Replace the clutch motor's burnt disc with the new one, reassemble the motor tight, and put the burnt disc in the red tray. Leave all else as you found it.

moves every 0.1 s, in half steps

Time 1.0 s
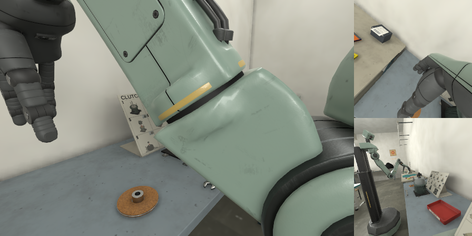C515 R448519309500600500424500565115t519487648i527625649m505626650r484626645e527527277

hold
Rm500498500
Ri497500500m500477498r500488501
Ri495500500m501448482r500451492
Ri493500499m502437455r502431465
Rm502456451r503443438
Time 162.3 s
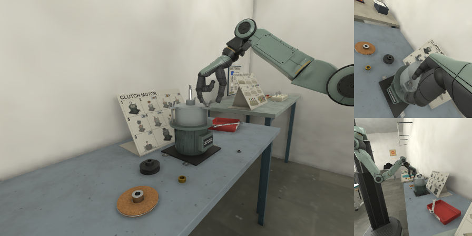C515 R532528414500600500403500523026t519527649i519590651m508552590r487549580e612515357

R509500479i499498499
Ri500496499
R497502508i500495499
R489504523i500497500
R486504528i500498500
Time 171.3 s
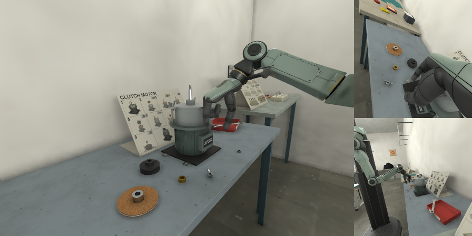C515 R536546392499600500400499497023t519527649i520586650m508552589r487548580e624520342

R550416579
R543422588
R530428597
R513434603
R492444610
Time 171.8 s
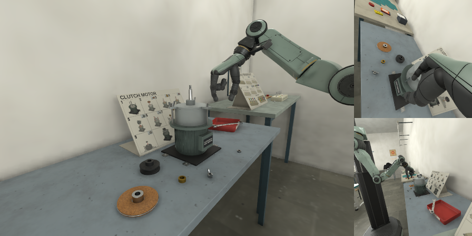C515 R545525417499600500400499496023t519527649i520586650m508552589r487548580e616514362

R467456611
R446470604
R431484596
R425500581
R431512568
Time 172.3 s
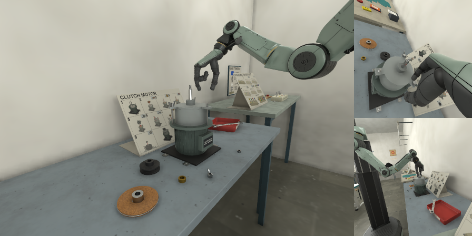C515 R531518444500600499400500496023t519527649i520586650m508552589r487548580e602497385

R447526548
R466532528
R482532512
R494528503
R498526500
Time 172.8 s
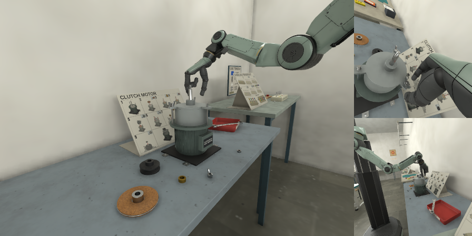C515 R522525452500600499400500496023t519527649i520586650m508552589r487548580e598492389

R500520500
hold
R500502500
hold
hold
R499500490
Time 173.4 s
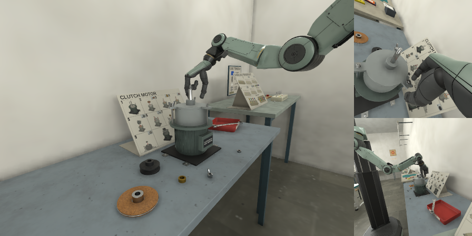C515 R522528452500600500400500496023t519527649i520586650m508552589r487548580e598493389

R499500480
R503500476
R511500477
R519500480
R524500485i500497500
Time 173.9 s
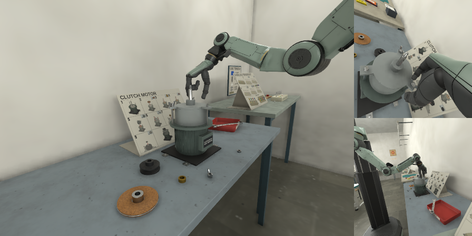C515 R524528447499600500400499497025t519527649i519589650m508552589r487548580e600497385

R525500491i501495499
R526500499
R525500507i501494499
R520500515i500495499
R514500520i500495499
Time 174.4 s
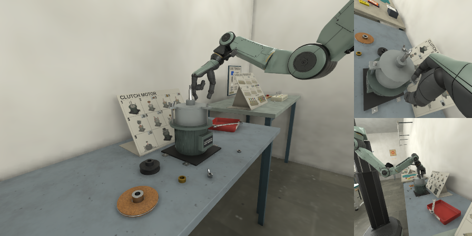C515 R530528446499600500400499496024t519527649i520587650m508552589r487548580e603499384

R507500523
R501500524
R495498524i499498500
R487498523
R481498520i498501501
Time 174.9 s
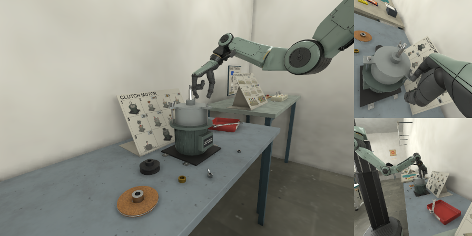C515 R530528453500600500400500496021t519527649i520581649m508552589r487548580e602495388

R476498513i498503501
R473500507i498504501
R474500501i498505501
R476500495i498507501
R479500487i498507500
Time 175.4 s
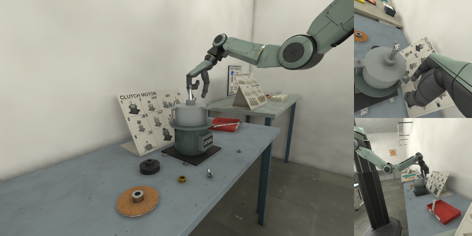C515 R524528455500600500400500496021t519527649i520582650m508552589r487548580e598491391

R484500482i498507500
R493500477
R499500474i498504500
R506502472
R511502475i499501500
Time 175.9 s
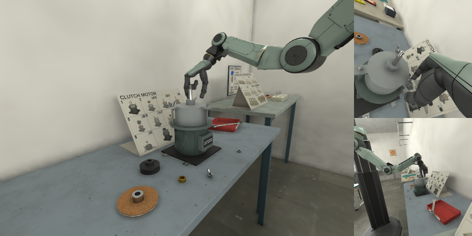C515 R522528449500600500400500497025t519527649i519590650m508552589r487548580e599494387

R519502478i499499500
R522500483i499497500
R525500491i500495499
R526500499i500493499
R524500505i500492499
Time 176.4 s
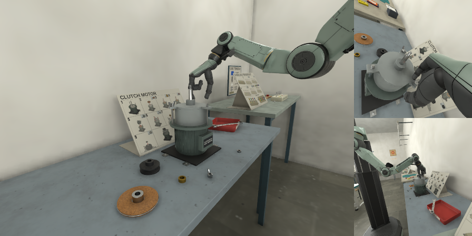C515 R528528446499600500400499496026t519527649i519591650m508552589r487548580e602499383

R521500511i500492499
R516498518
R511498524i500493499
R505498527
R497500526
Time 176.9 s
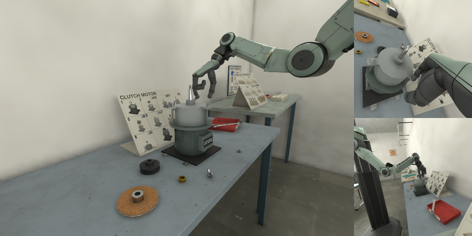C515 R531528450500600500400500496022t519527649i520583649m508552589r487548580e603497386

R487498524
R481498520i499501500
R478498513
R477500509i498505501
Ri498506501
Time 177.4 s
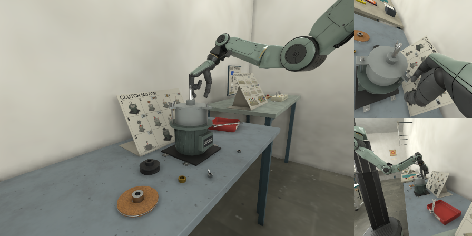C515 R527528455500600500400500496020t519527649i520580649m508552589r487548580e600492390

R494500501i498507501
Ri498507501
Ri498507501
Ri498507501
R494500497
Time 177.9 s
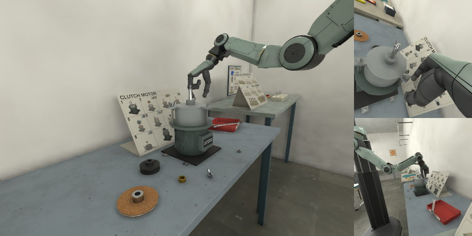C515 R526528455500600500400500496022t519527649i520584650m508552589r487548580e600492391

R484500496i498506500
R479500491i498506500
R482502486
R486502480
R493500477i499502500
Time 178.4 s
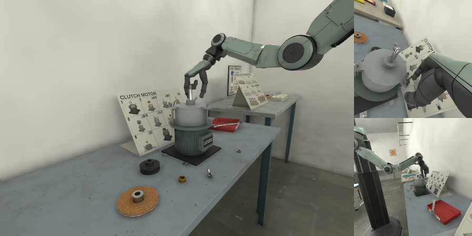C515 R522528453500600500400500497025t519527649i519588650m508552589r487548580e598492389

R501500474
R509500475i499499500
R515500478i499498500
R519500480i500496500
R522500485i500495499
